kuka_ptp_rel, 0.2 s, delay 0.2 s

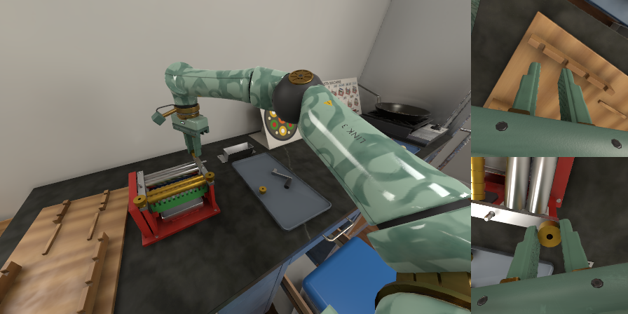R joints 120 15 -112 56 151 -108 135, 612 -142 1071, -1 1 -100, 90 44 -1, 23. L joints 128 74 -104 122 146 -121 15, 388 342 1061, 0 1 -100, 97 26 0, 22. Torso joints 296. Base. Head -29 34. Camera 158 -43 1350, 72 -41 -56, -49 -87 0

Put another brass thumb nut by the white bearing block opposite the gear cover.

R: PTP_REL {A1 0.13, A2 -0.02, A3 -0.27, A4 0.03, A5 0.17, A6 0.20, A7 1.80}
R: GRIP(0.4)
L: PTP_REL {A1 0.04, A2 0.02, A3 0.00, A4 0.05, A5 0.03, A6 -0.02, A7 0.05}
